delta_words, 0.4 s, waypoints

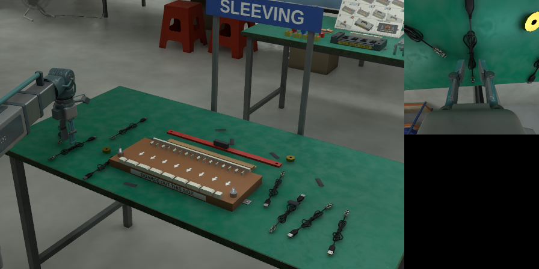R -472 851 1656, 0 100 0, 80 0 -60, 30. Base. Camera 903, 0 45 89, 100 -1 0

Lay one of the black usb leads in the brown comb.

R right 6 down 39 away 7
